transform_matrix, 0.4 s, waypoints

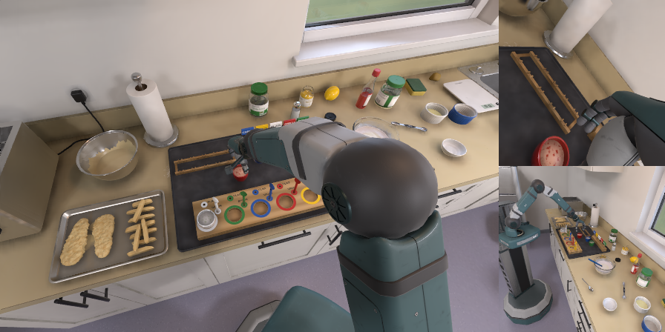R 338 547 99, 7 -2 -100, 39 92 0, 68, tips 15 5 125, 24 88 125, 6 88 126. Base. Head 40 55. Camera -4 220 738, 44 37 -82, 64 -77 0
matrix: -0.920 0.386 0.066 0.338 0.385 0.922 -0.023 0.547 -0.070 0.004 -0.998 0.099; gripper: 0.068; thumb: 0.015 0.005 0.125; index: 0.024 0.088 0.125; middle: 0.006 0.088 0.126
base: 0.000 0.000 0.000
head: 0.696 0.954

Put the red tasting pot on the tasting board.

matrix: -0.920 0.386 0.066 0.337 0.385 0.923 -0.024 0.547 -0.070 0.004 -0.998 0.041
